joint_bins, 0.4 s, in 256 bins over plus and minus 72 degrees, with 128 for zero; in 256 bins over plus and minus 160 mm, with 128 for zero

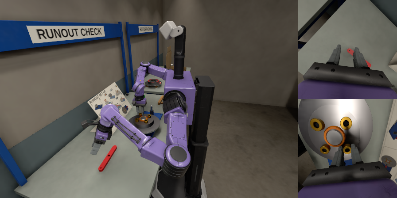R joints 104 28 78 127 68 93 -19, 321 -26 971, 0 0 -100, 100 -3 0, 25. L joints 149 104 42 131 30 105 19, 448 424 1036, 46 19 -87, 37 -93 0, 40. Torso joints 771. Base. Camera 78 903 1551, 16 -89 -43, -99 -16 -4

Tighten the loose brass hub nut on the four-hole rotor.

120 129 134 129 120 136 211 47 128 128 128 128 128 128 128 109 128 128 128 128
